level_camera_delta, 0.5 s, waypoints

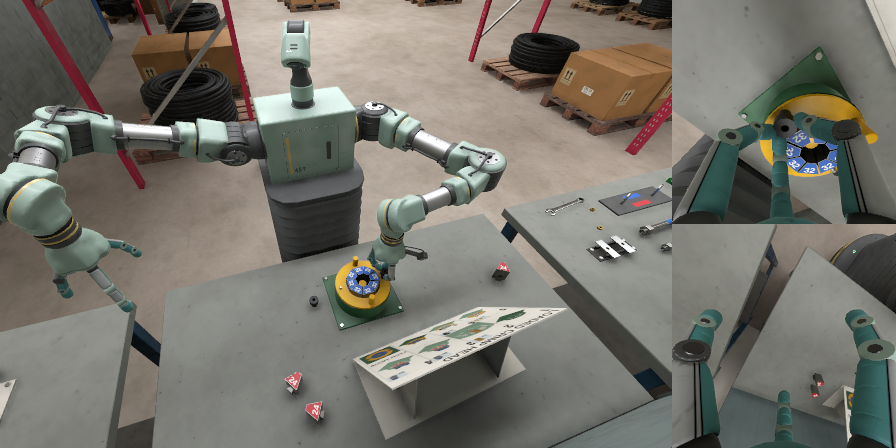R -481 549 348, 0 100 0, 95 0 30, 142, tips 0 -82 147, 71 41 147, -71 41 147. L 144 752 517, 0 100 1, 15 1 -99, 20, tips 0 21 146, 4 -16 144, -11 -13 145. Base. Camera 1702, 0 73 69, 100 0 0

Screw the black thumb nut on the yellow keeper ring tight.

R501500499500500500500 L500500500500500500484t498477488i497532488m516513489 B500499500
